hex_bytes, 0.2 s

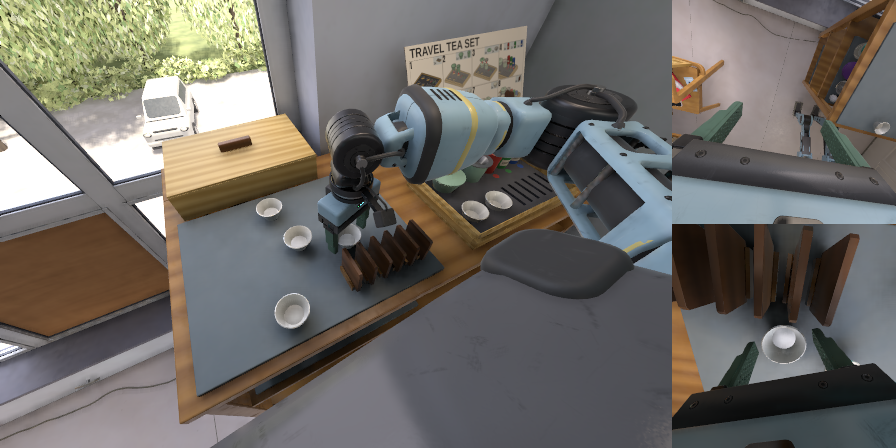R 23 398 296, 0 100 0, -68 0 -73, 76. L -487 147 7, 0 100 0, 87 0 50, 110. Base. Head -30 51. Camera 440, 0 78 63, 100 0 0

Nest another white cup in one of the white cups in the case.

800800800800800800AC0800800800800800800000800800800800800
